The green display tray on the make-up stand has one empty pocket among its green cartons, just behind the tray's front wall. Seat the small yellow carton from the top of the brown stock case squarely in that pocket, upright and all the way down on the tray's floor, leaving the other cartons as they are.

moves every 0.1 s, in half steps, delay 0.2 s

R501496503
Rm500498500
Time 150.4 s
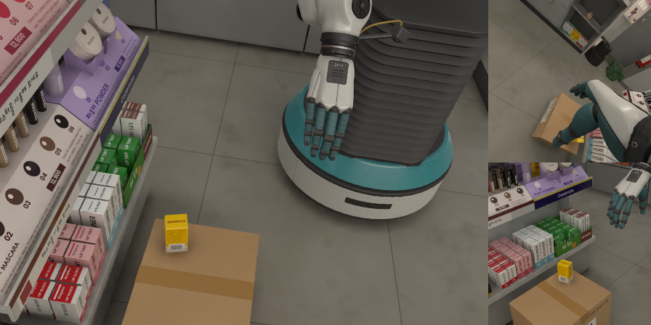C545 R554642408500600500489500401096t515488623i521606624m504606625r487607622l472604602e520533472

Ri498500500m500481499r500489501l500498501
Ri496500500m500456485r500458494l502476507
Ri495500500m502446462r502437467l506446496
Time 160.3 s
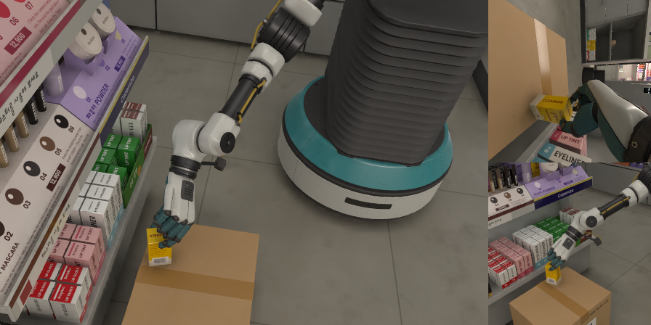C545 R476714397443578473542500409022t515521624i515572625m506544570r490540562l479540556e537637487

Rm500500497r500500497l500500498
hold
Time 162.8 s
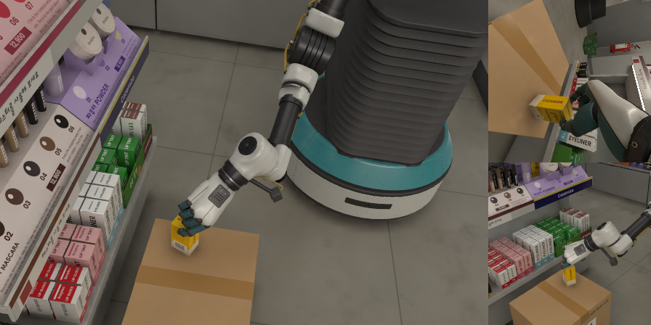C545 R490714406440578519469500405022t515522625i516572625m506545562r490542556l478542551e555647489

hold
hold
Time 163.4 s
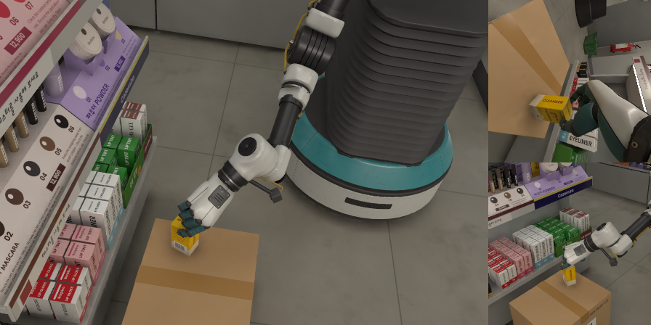C545 R489714406440578519469500405022t515522625i516572625m506545562r490542556l478542551e555647488

Rt501509498i500491498r500501499
Rt500503500i500497500r500501500
Rt500499500i500501500r500499500
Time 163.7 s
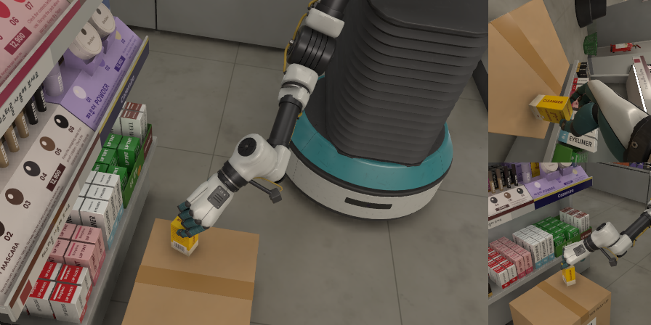C545 R489714406440578519469500405022t515522625i516572625m506545562r490542556l478542551e555647488

Rt500497500i501503500r500499500
Rt500496500i500505500
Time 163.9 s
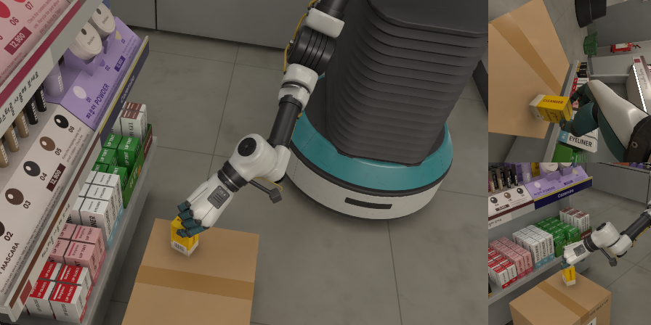C545 R489714406440578519470500405023t515520625i515573626m506545562r490543556l478542551e555647488

Rt500483500i500516500m500499505r500500503l501498502
Rt501485500i500514500m500499506r500499504l500499503
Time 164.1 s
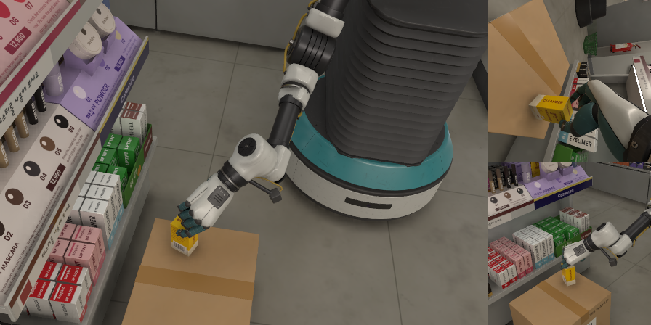C545 R489714406440578519470500405026t515519625i516575625m506545562r490542556l478542551e555647488

Rt501490499m500501507r500499507l500498506
Ri500502500m500500506
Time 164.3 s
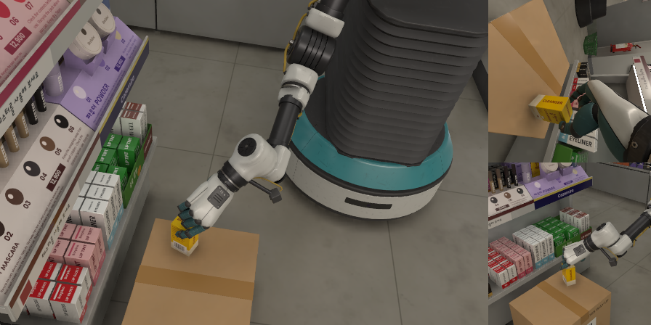C545 R489714406440578519470500405040t515509625i515585626m506544565r490541558l479540552e555647488

Rm500500505r500500504l500500503
R502492501r500500502l501500502
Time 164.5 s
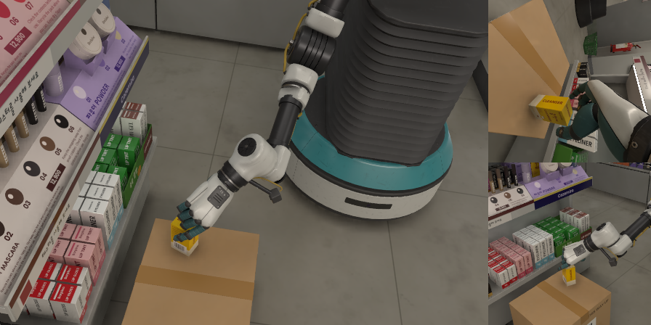C545 R489714406440578519470500405048t515504624i515589626m506544570r490540562l478539556e555647488

R504484499m500500502r500500502
R507474498499498502500
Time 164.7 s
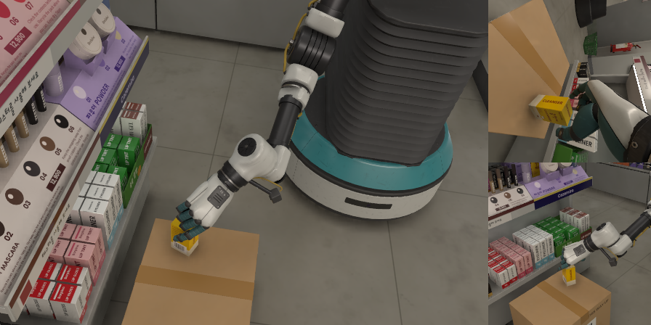C545 R489714406440578519470500405048t516504624i515589626m506544573r490540564l478539558e555647488

R508472501499488504500l500500501
R509476503499476504500
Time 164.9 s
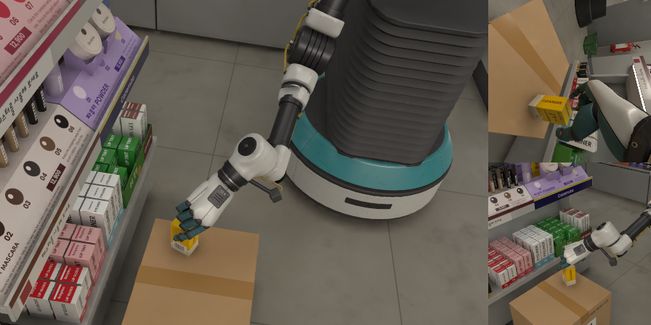C545 R490712406440578519470500405048t516504624i515589626m506544574r490540566l479539559e555647489

R508482509498466506500
R505486510497462508500
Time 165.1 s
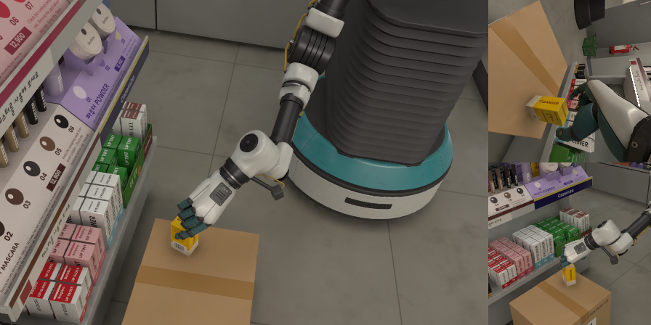C545 R490710406439577517472499404048t516504624i515589626m506544574r490540566l479539559e555648491

R504490512497460508500
R504490512498460506500
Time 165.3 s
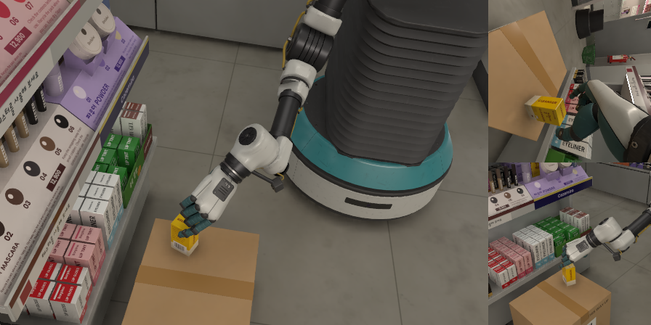C545 R491709406435576507487498401048t516504624i515589626m506544574r490540566l478539560e554649498

R504490512498460506500
R504492514497460508500
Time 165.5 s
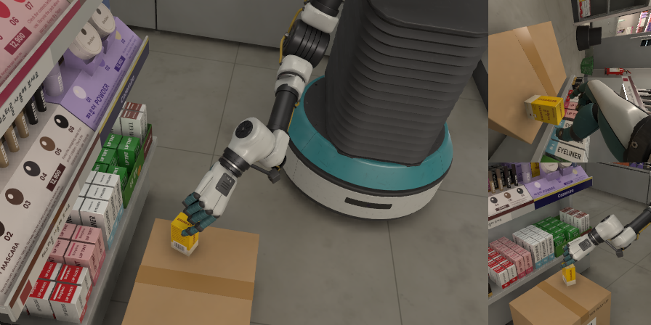C545 R491708407433574497501497400048t516504624i515589626m506544574r490540566l478539560e552649503

R502494513497460508500
R501496515497460508500
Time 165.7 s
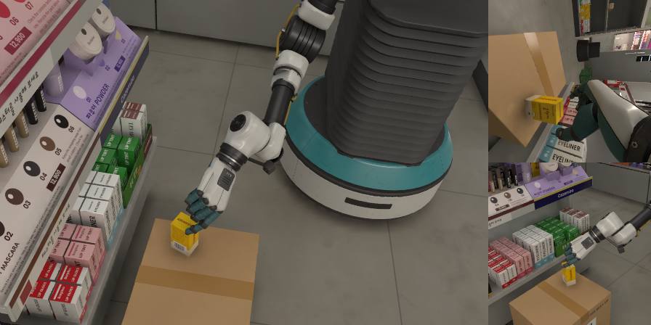C545 R492707407432573488515497401048t516504624i515589626m506544574r490540566l478539560e550649508

R501494515498462506500
R501496515498462506500
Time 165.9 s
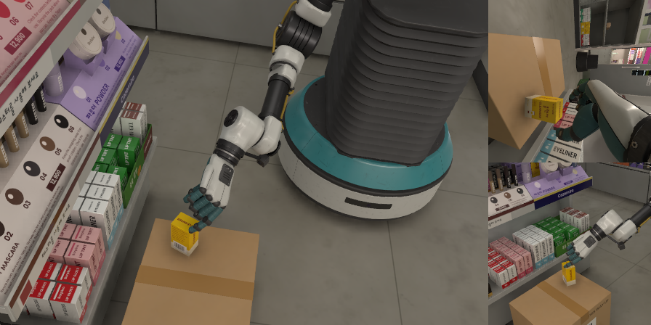C545 R492707408433571478528497404048t516504624i515589626m506544574r490540566l478539560e547648512

R502496513498462506500
R502496513498464506500
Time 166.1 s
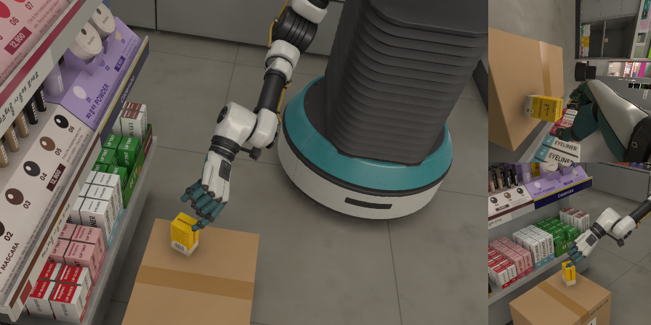C545 R492707410435569469541497409048t516504624i515589626m506544574r490540566l478539560e544647515

R502496513498464506500
R504494512498464506500
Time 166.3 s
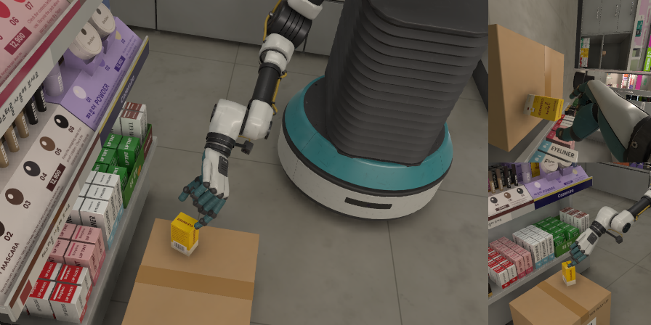C545 R492707410437568462549497413048t516504624i515589626m506544574r490540566l478539560e542646516

R504496514500464506500
R502496513500464506500
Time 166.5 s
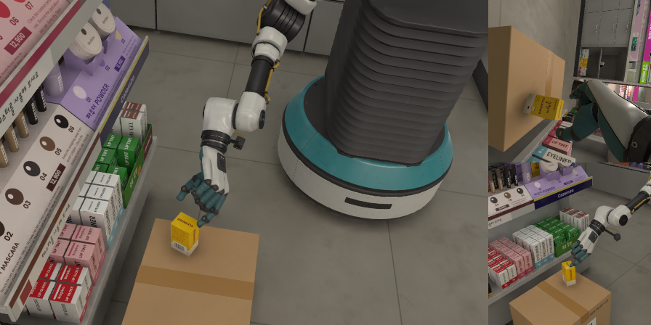C545 R492707411442566452562498422048t516504624i515589626m506544574r490540566l478539560e535642519

R501494511499468504500
R502492507497474503500
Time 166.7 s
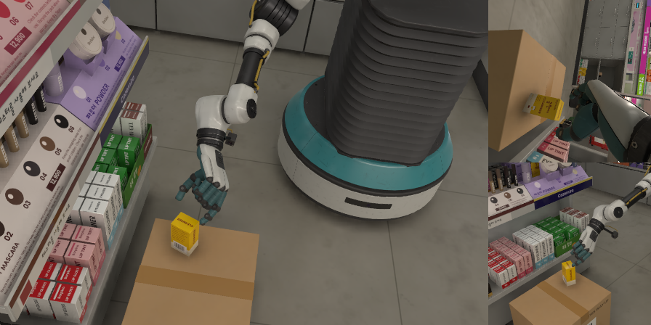C545 R492707412446565446571500430048t516504624i515589626m506544574r490540566l478539560e530638520

R503492505497484501500
hold
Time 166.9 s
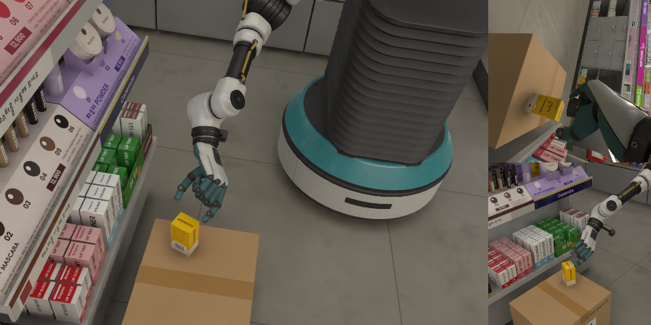C545 R493707413451563440578501438048t516504624i515589626m506544574r490540566l478539560e527635520

hold
hold
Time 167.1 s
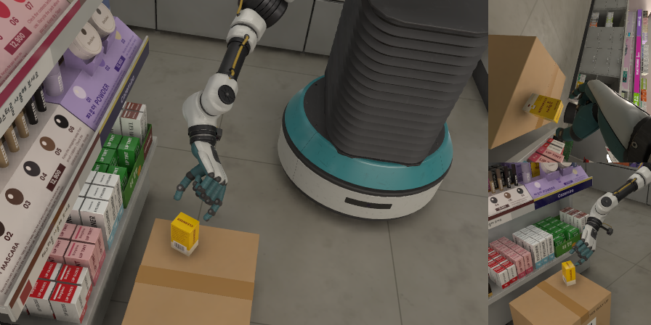C545 R493706413454562437581500441048t516504624i515589626m506544574r490540566l478539560e525635520

hold
hold
R504496501
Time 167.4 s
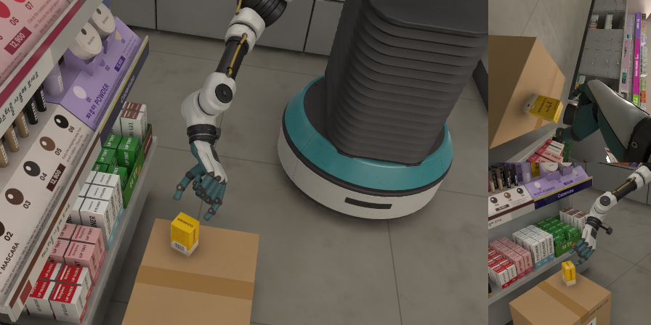C545 R493707413454563437581500442048t516504624i515589626m506544574r490540566l478539560e525635520

hold
hold
R502496501
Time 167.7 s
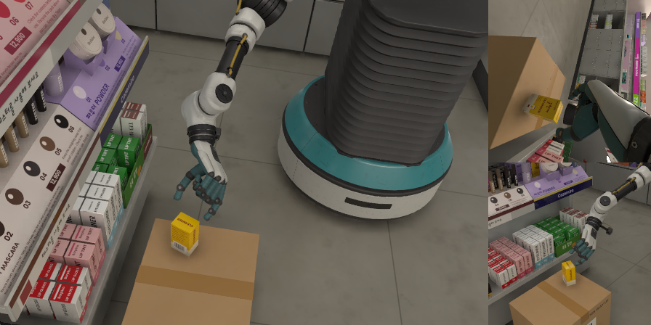C545 R493707413454563437581500442048t516504624i515589626m506544574r490540566l478539560e525635520

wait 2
R496506492500498500500t500506501i500496500
R491518484500496500500
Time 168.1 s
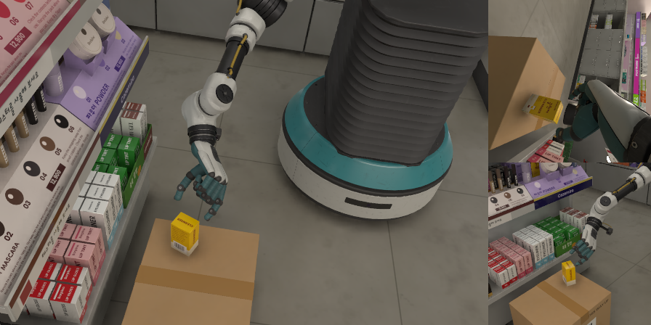C545 R493707413454563437581500442048t516504624i515589626m506544574r490540566l478539560e526635520

R487524477500496500500i500496500
R487522477t500501500i500499500
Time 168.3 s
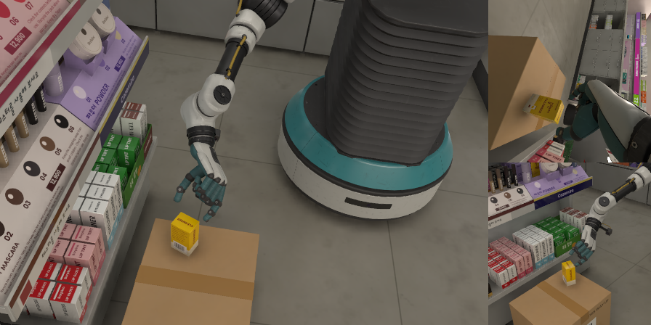C545 R492709412455563436582500443042t516508625i515586626m506544574r490540566l478539560e526636516

R490516480500498500500t500504500i500495500m500500498r500500499l501500499
R494508487t500499500i500499500m500499500r500499500l501500500
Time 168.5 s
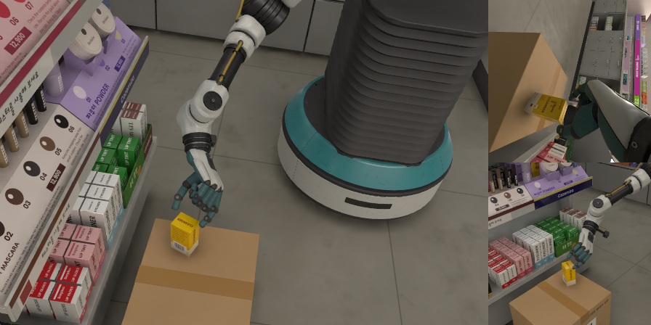C545 R491712409456563436582500443040t516509625i515585626m506544574r490540566l478539560e527636510

R498500493t500504500i500494500m500500499r500500499l500500499
Rt499499500i499501500m500500501r500500501l500500501
